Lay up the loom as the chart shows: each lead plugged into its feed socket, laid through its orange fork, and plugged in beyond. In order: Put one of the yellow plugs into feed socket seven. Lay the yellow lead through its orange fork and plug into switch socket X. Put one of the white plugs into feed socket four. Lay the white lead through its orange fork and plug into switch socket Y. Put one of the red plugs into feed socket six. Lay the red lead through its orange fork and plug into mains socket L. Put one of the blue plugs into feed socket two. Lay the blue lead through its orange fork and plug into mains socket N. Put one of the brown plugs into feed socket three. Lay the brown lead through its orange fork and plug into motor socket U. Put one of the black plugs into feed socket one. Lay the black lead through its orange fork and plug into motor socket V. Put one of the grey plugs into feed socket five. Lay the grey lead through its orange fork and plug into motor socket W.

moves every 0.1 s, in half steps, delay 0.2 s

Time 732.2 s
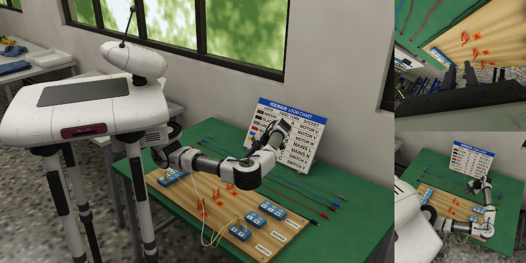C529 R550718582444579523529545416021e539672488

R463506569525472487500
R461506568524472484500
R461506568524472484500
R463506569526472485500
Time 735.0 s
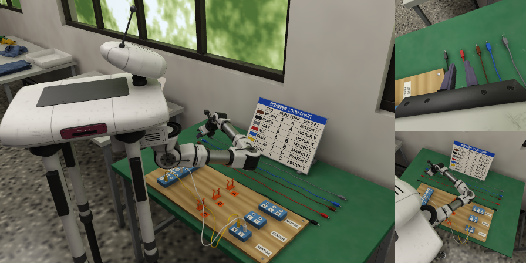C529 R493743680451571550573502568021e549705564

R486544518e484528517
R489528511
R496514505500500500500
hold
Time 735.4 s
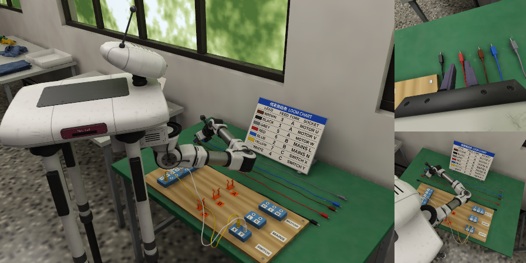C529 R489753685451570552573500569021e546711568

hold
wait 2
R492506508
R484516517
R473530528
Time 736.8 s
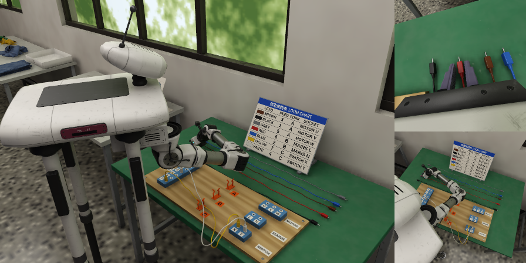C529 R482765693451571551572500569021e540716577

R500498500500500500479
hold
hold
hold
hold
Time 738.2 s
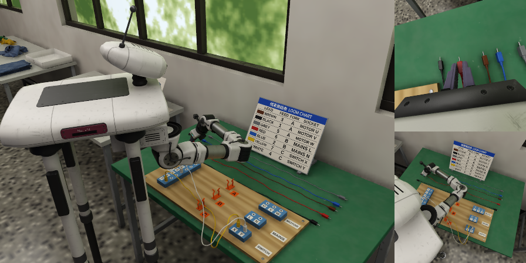C529 R483753688459581543572500569012e544702580

R472466417468500472500
R473466415468500472500
R473464415468500472500
R473464415468500474500
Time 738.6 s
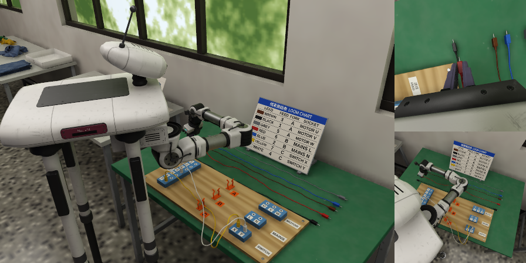C529 R479743671480595522572499569012e544681585

R473462415468500474500
R473464415468500472500
R473468415468500472500
R473476415468500472500
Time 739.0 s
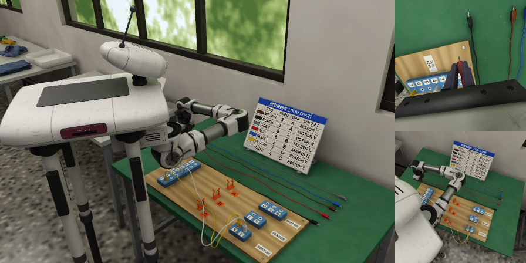C529 R474736655497600503572500569012e541671590

R473484415468500472500
R471492414468500472500
R472500412468500472500
R471508414468500474500e446482547
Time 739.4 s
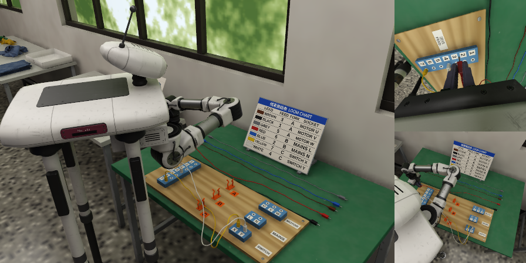C529 R469731638517597483572499569012e533661598

R473518415470502474500e437478547
R472524417470502472500
R474532426473500476500
R478538439478500480500
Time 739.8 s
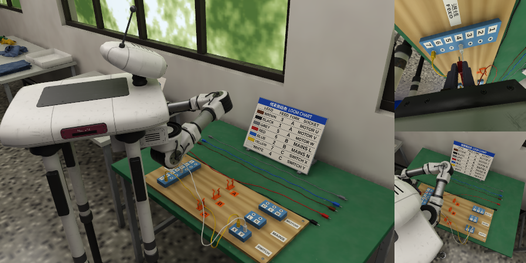C529 R463732620536586463572500569012e522656607

R485544457484502487500e456516532
R492544473490500492500e462502523
R496536490e477502514
R497526497e488508508
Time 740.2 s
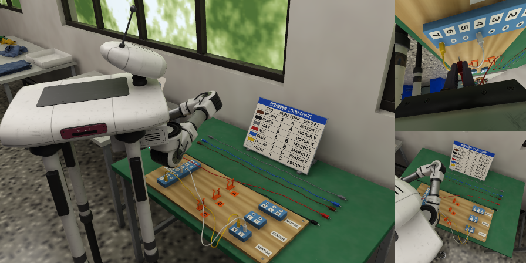C529 R459740607548572450572500569012e511660616

R500514500
hold
hold
hold
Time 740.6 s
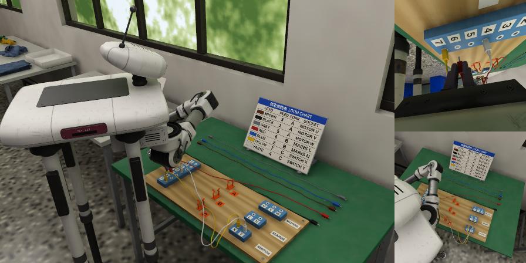C529 R458745606549570449572500569012e508661618

hold
R499508502
R499516502
R499524502
R499526502
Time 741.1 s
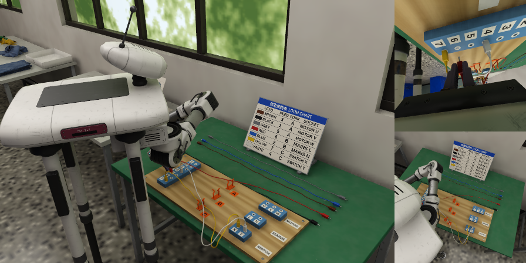C529 R458746606549571449572500569012e508661618

R499528502
R499526502
R500524500
R500524500
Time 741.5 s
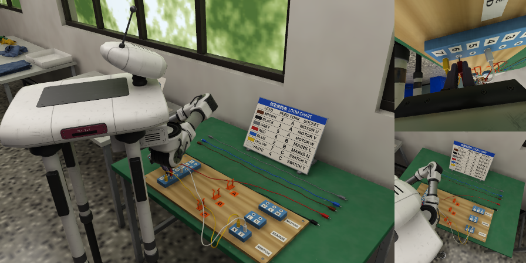C529 R458752606549571449572500569012e507665620

R500524500
R500522500
hold
hold
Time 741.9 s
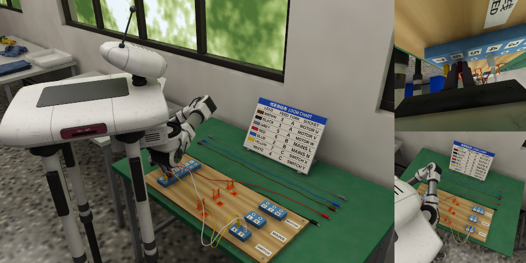C529 R458755606550569448572500569012e506668621

R500508500
R500504500
R500500500
R500498500
R500496500
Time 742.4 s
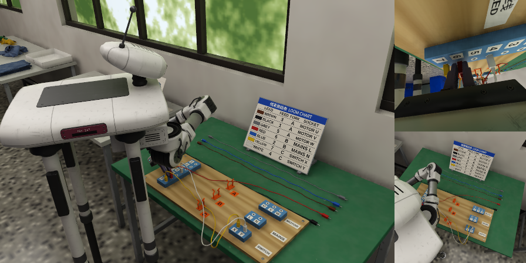C529 R458755606550570449572500569012e506668621

hold
hold
hold
R499496502498500499510
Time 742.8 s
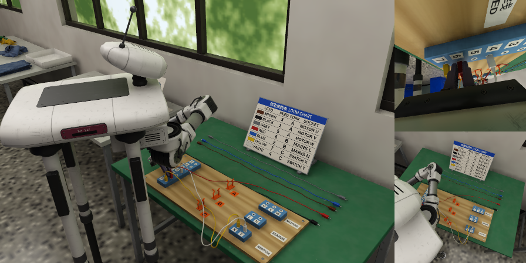C529 R458755606549571449572500569012e506667620

R499496502498500499509
hold
hold
R500500500
hold
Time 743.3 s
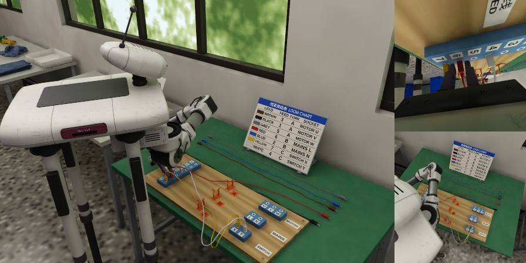C529 R458754606549571449572500569022e507667620

R499496502
R494488504
R489472511
R484454517500502500500
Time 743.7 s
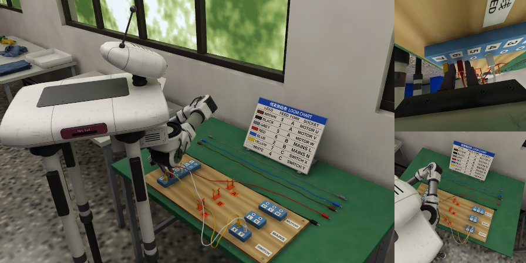C529 R458754607549570449572500569022e506667620

R490440520503504497500
R501436513505508493500
R521436507509514489500
R542436498512520486500
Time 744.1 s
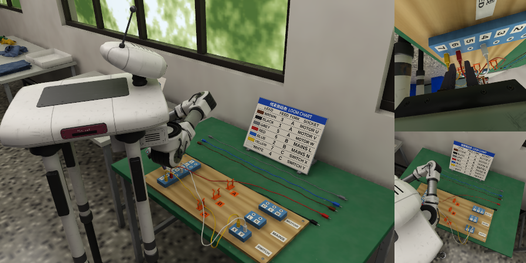C529 R455744610549571449573498568021e505662620

R560438492517526481500
R568446487517528479500
R573454485517528479500e549446440
R578462485519528480500e558468438
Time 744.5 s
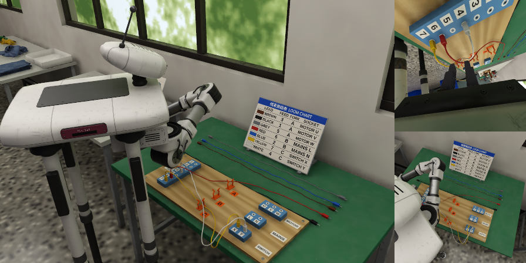C529 R465731609549571449582483555021e511650613

R582468484520528478500e560476434
R587476484518528477500e563492433
R589484485517528479500e557492431
R591492484519528480500e550486428
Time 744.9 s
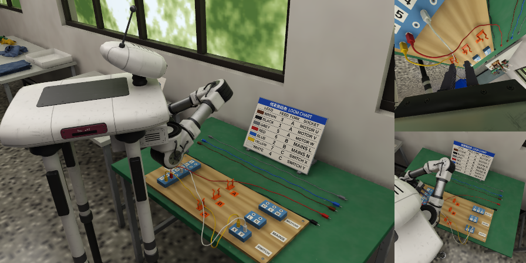C529 R484722606549571449587462531021e526641596

R592494482520528478500e552498426
R592494482518528477500e546500426
R591494484517528479500e533486425
R591494484520528478500e524480426
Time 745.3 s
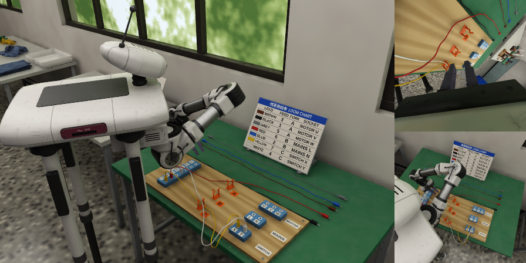C529 R503721602549571448584447506021e537640580

R590494481520528478500e533504425
R590496481520528478500e533510427
R588498480519528480500
R585498479518528477500
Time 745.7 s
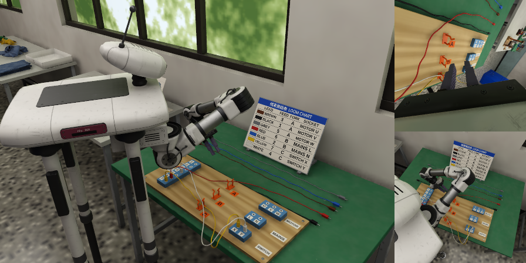C529 R519720599548570448576436484021e541638568

R584500476518528477500
R582502476519528480500e508496440
R581502473519526480500e517518433
R578504474520526478500e517526438
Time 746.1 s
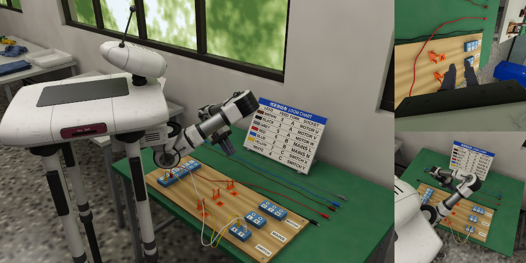C529 R539720594548570448557429458021e545637551

R576506473520528478500
R573508470520528478500
R572508467520528478500
R570510466519528480500
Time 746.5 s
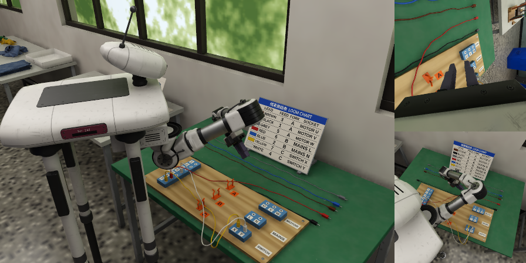C529 R553721588548570448539430441021e547640541

R568512466519528480500
R565514464519528480500
R563514463520528478500
R562516461520528478500
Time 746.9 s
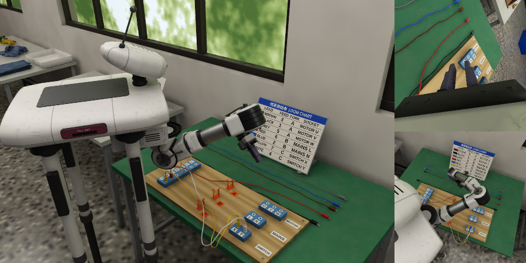C529 R568723581548570448514435425021e547641532

R561516463519528480500
R561516463519528480500
R562516461520528478500
R562518461518528477500
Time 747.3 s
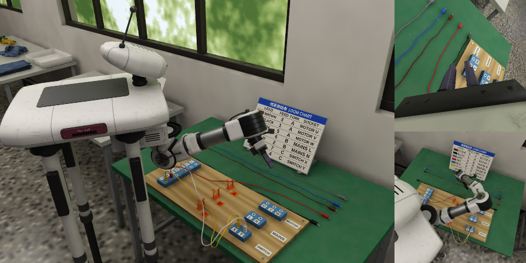C529 R581727573548571448489446417021e547643524

R562518461519528480500
R560516460519526480500
R560516460520526478500
R560516460520528478500
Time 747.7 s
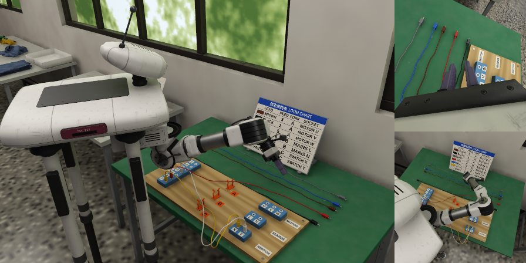C529 R594730565548571448464462415021e547647518

R561518463519528480500
R562518461519528480500
R559520462517526479500
R554526464516522483500
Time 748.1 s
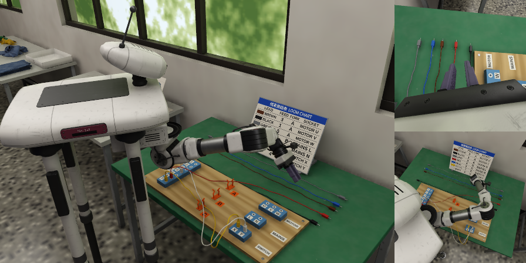C529 R606734557548571448443480421021e547652512

R549534466512518486500
R544540468509514489500
R536548472508510492500
R529554473
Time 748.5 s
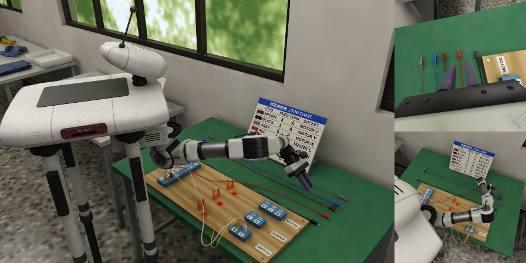C529 R617740549548571448429496430021e548659509

R520550478502502496500
R512538486501500498500
R507520494
R503508497
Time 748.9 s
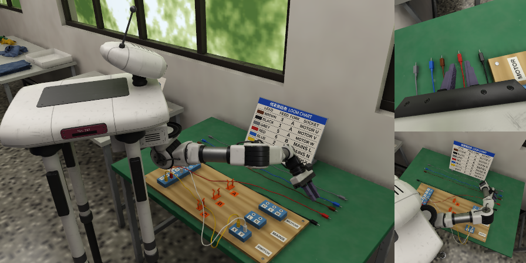C529 R623751544548570448426500432021e549666508

hold
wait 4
R498500499
hold
hold
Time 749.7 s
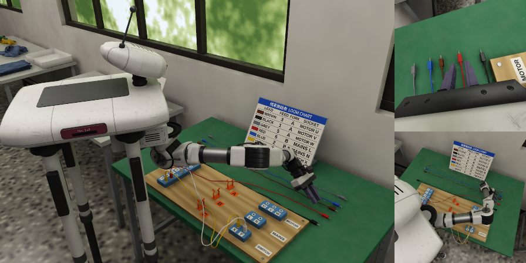C529 R623752544548570448427500432021e549668508

hold
R506504496
R511512489
R521524481
R529532473
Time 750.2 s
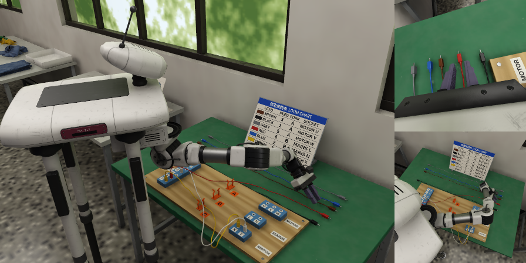C529 R624753543548570448427500432021e549668508

R530536474
R527536477
R520534484
R514528488
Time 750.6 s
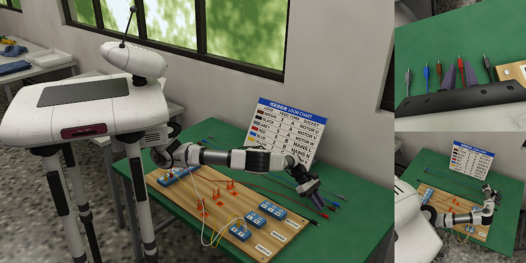C529 R629759539548571448427500432021e550673508

R507520494
R502514496
hold
hold
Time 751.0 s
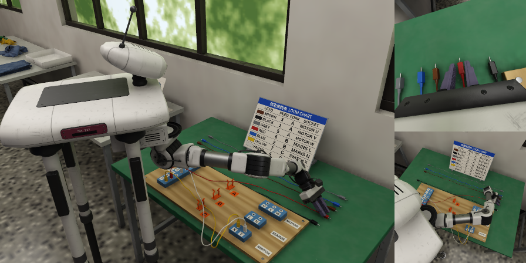C529 R632765536548571448427500432021e550677509

R500500500500500500479
hold
hold
hold
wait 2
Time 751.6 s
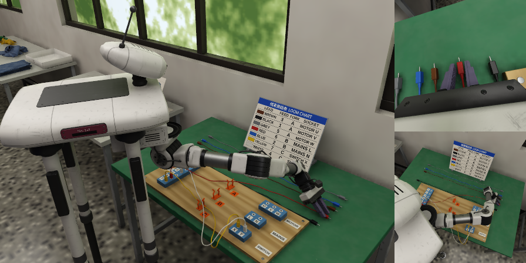C529 R632766536548571448427500432014e550678509

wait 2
R499486502
R496468505
R489438511500498500500
R484416517502496501500
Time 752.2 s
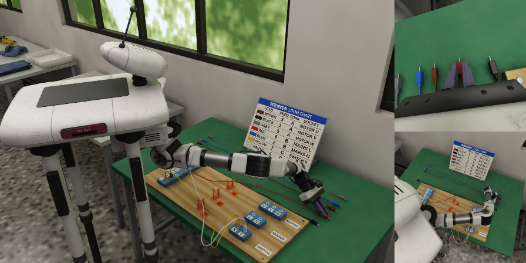C529 R632765536548571448427500432012e550677509

R483398519500494500500
R482390516500494500500e480422485
R484388513500492500500
R484386506499492502500
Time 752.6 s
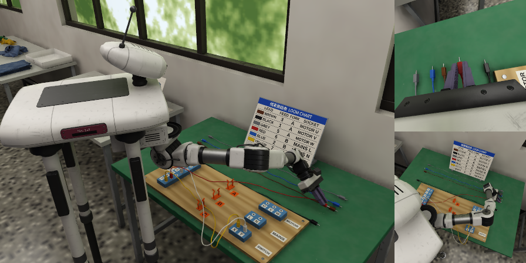C529 R629749539550571450429500430012e548667505

R486388503499494502500e471446475
R488386504500494500500e474478463
R488386502500492500500e477492462
R489388500500492500500e478496465
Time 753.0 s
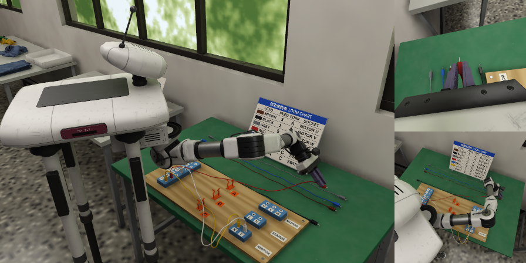C529 R626725541552571452433500426012e542652501

R489386500500492500500e479480478
R488386502498494499500e481480483
R488386504498494499500e483480489
R487388501500492500500e482472492
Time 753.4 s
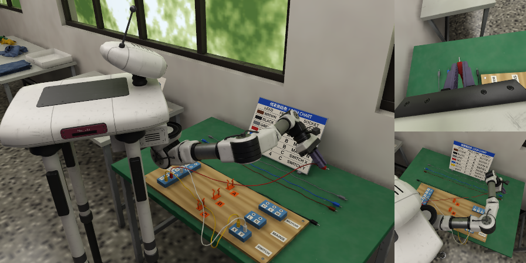C529 R623701541555571456437500422012e537649494

R486390498500492500500
R482394497500490500500e480472492
R475406492500490500500e482490482
R470418483500488500500e474490474
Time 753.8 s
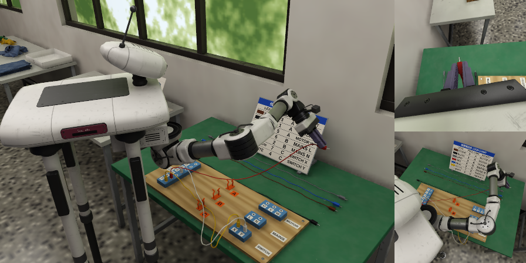C529 R620677541557571459441500419012e533643492

R462430476498486499500e462484467
R455440473498484499500
R450454468500484500500
R451466467500484500500
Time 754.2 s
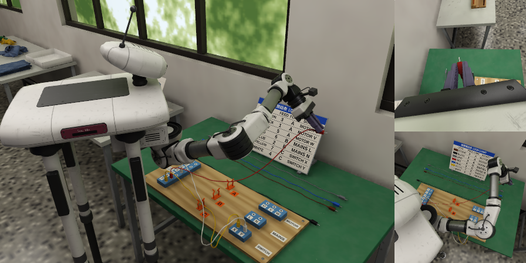C529 R614660538561571464449500414012e528640487

R454478466500484500500
R457484469500486500500
R463490474500488500500
R472494480500490500500
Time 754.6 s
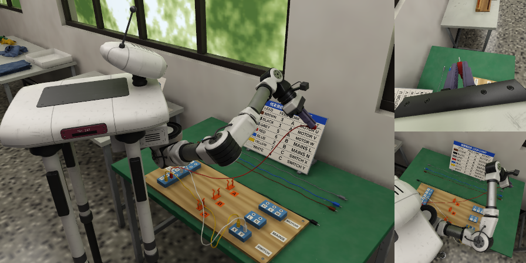C529 R604652531565571472460500408012e517640478

R482498486
R489498491499496502500
hold
hold
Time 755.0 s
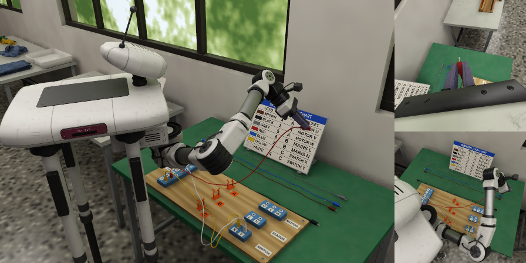C529 R597650527567570476467500406012e510642471

hold
hold
hold
hold
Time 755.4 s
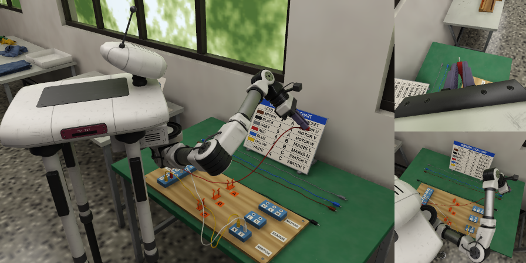C529 R597650526567571477467500406012e510642471

hold
hold
hold
hold
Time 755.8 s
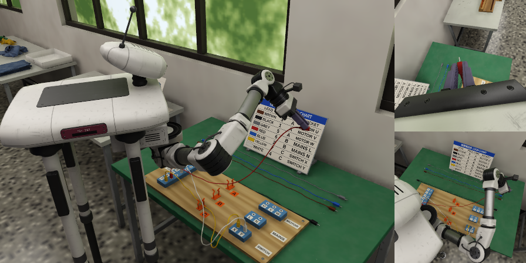C529 R597650526567571477467500406012e510642471

hold
hold
hold
hold
